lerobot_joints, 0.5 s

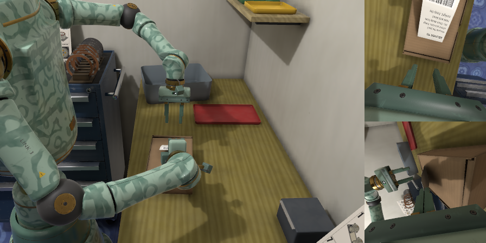R joints 32 24 -39 77 125 -79 33, 452 -42 933, -6 93 -37, -4 -38 -93, 0. L joints 87 34 -108 91 -107 70 119, 470 140 936, -3 -20 -98, -99 12 1, 40. Torso joints 413. Base. Camera 391 -804 1507, 10 85 -52, 99 -10 3
{"right_j1.pos": 32.4, "right_j2.pos": 24.4, "right_j3.pos": -39.5, "right_j4.pos": 76.9, "right_j5.pos": 125.2, "right_j6.pos": -78.6, "right_j7.pos": 32.8, "right_grip.pos": 0, "left_j1.pos": 86.8, "left_j2.pos": 34.5, "left_j3.pos": -108.1, "left_j4.pos": 91.1, "left_j5.pos": -107.0, "left_j6.pos": 69.6, "left_j7.pos": 118.8, "left_grip.pos": 36, "t1.pos": 413.2, "forward.pos": 0.0, "left.pos": 0.0, "turn_left.pos": 0.0}

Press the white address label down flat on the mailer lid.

{"right_j1.pos": 31.2, "right_j2.pos": 23.1, "right_j3.pos": -38.6, "right_j4.pos": 71.0, "right_j5.pos": 126.3, "right_j6.pos": -80.1, "right_j7.pos": 27.0, "right_grip.pos": 0, "left_j1.pos": 84.5, "left_j2.pos": 25.5, "left_j3.pos": -107.2, "left_j4.pos": 88.1, "left_j5.pos": -109.7, "left_j6.pos": 69.2, "left_j7.pos": 126.1, "left_grip.pos": 36, "t1.pos": 413.2, "forward.pos": 0.0, "left.pos": 0.0, "turn_left.pos": 0.0}
